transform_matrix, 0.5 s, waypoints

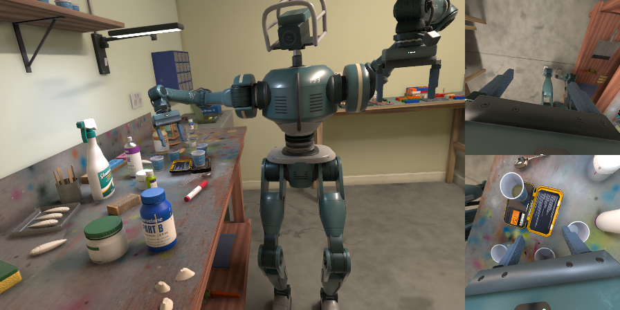R 167 -510 111, 22 28 -93, 71 -70 -4, 75. L 416 274 270, 0 0 -100, 0 -100 0, 110. Base. Camera 1269 13 392, -93 -23 -29, -21 97 -10
right matrix: 0.670 0.708 0.222 0.167 0.652 -0.705 0.280 -0.510 0.355 -0.042 -0.934 0.111; gripper: 0.075
left matrix: 1.000 0.000 0.000 0.416 0.000 -1.000 0.000 0.274 0.000 0.000 -1.000 0.270; gripper: 0.110
base: 0.000 0.000 0.000

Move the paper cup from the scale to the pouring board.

right matrix: 0.465 0.853 0.239 0.200 0.755 -0.523 0.395 -0.418 0.462 -0.003 -0.887 0.128
